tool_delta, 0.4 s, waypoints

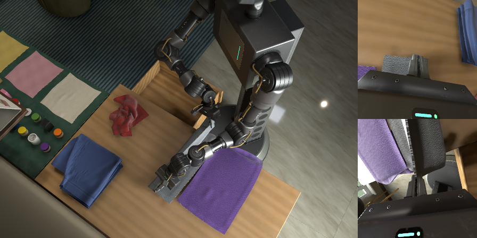R 127 1601 781, 15 91 -37, -66 38 65, 3. L -145 1621 456, -55 77 -33, -67 -18 72, 4. Base. Camera 2482, -2 89 46, 100 3 0

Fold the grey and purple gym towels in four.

R492490535496500499497 L485478513499500500499 B500500500
